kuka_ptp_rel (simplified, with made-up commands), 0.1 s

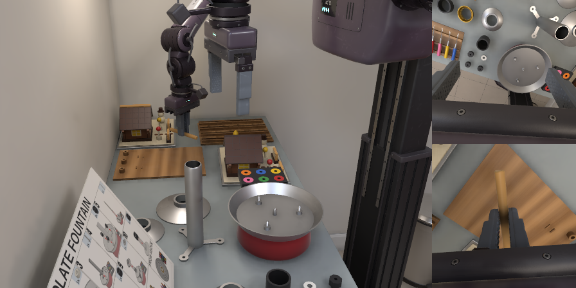R joints 82 66 -117 99 -55 -9 0, 404 -358 131, 1 0 -100, 86 52 0, 11. L joints 130 35 -123 106 -73 29 156, 474 170 427, 0 0 -100, 0 -100 0, 110. Torso joints 867. Base. Camera 741 803 665, -32 -84 -43, -93 36 0

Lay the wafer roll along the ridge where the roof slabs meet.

R: PTP_REL {A1 1.13, A2 2.39, A3 -1.05, A4 5.97, A5 -0.82, A6 -2.59, A7 -5.15}
R: GRIP(11.0)
L: PTP_REL {A1 -0.09, A2 0.01, A3 -0.04, A4 0.02, A5 0.08, A6 -0.09, A7 0.02}
